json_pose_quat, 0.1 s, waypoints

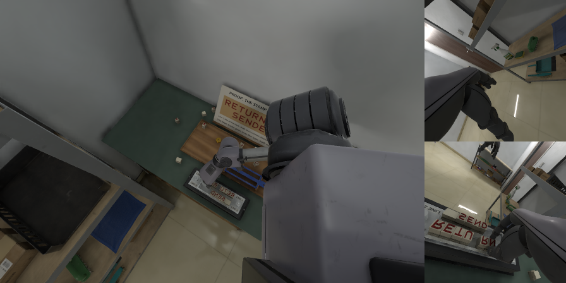R 195 -251 859, 2 4 -100, 62 78 4, 5, tips 15 33 125, 22 61 126, 5 45 63, -12 43 56, -28 40 51. L 276 281 933, -1 34 -94, -92 -37 -12, 96, tips 15 12 123, 26 -105 124, 5 -106 125, -16 -106 122, -40 -102 103. Base. Head -83 66. Camera 167 -59 1751, 5 -40 -91, -99 -12 0
{"right": {"position": [0.195, -0.251, 0.859], "rotation": [0.004, 0.331, 0.943, 0.022], "gripper": 0.005, "thumb": [0.015, 0.033, 0.125], "index": [0.022, 0.061, 0.126], "middle": [0.005, 0.045, 0.063], "ring": [-0.012, 0.043, 0.056], "little": [-0.028, 0.040, 0.051]}, "left": {"position": [0.276, 0.281, 0.933], "rotation": [0.141, -0.821, 0.544, 0.098], "gripper": 0.096, "thumb": [0.015, 0.012, 0.123], "index": [0.026, -0.105, 0.124], "middle": [0.005, -0.106, 0.125], "ring": [-0.016, -0.106, 0.122], "little": [-0.040, -0.102, 0.103]}, "base": [0.000, 0.000, 0.000], "head": [-1.449, 1.151]}

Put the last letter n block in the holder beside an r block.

{"right": {"position": [0.180, -0.244, 0.857], "gripper": 0.000, "thumb": [0.018, 0.048, 0.120], "index": [0.021, 0.047, 0.121], "middle": [0.005, 0.044, 0.064], "little": [-0.027, 0.040, 0.051]}, "left": {"position": [0.276, 0.281, 0.932]}, "head": [-1.442, 1.150]}
